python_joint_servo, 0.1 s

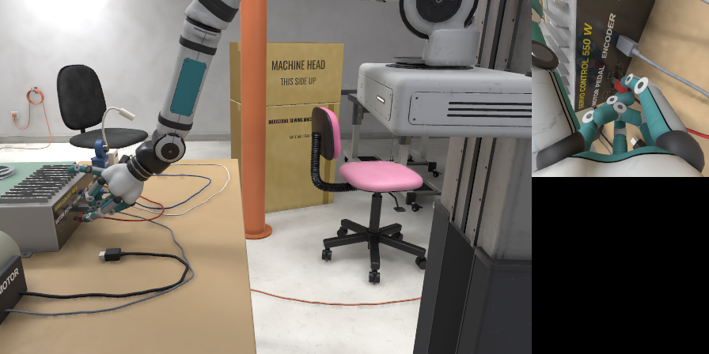R joints 15 72 87 -37 -31 -127, 765 -101 58, 75 13 -64, -61 50 -61, 87, tips 0 -119 127, 15 -6 150, -13 -17 93, -9 11 149, 12 4 124. Torso joints 863. Camera 310 774 452, 5 -95 -32, -100 -5 1
arm.servo_j([0.254, 1.252, 1.516, -0.640, -0.548, -2.213])
arm.gripper.move(0.087)
arm.move_thumb(0.000, -0.119, 0.127)
arm.move_index(0.015, -0.006, 0.150)
arm.move_middle(-0.013, -0.017, 0.093)
arm.move_ring(-0.009, 0.011, 0.149)
arm.move_little(0.012, 0.004, 0.124)
torso.move(0.863)

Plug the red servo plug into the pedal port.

arm.servo_j([0.239, 1.248, 1.522, -0.564, -0.539, -2.290])
arm.gripper.move(0.072)
arm.move_thumb(0.000, -0.120, 0.127)
arm.move_index(0.007, -0.001, 0.146)
arm.move_ring(-0.003, 0.005, 0.145)
arm.move_little(0.013, 0.004, 0.123)
